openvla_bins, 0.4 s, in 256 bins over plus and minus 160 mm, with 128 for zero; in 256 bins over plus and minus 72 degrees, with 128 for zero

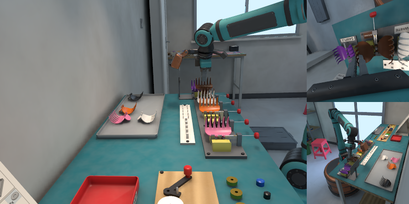R 246 -118 1160, 9 76 64, -6 65 -76, 8. Camera 365, -5 -95 -29

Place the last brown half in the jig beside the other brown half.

129 150 133 128 128 128 1
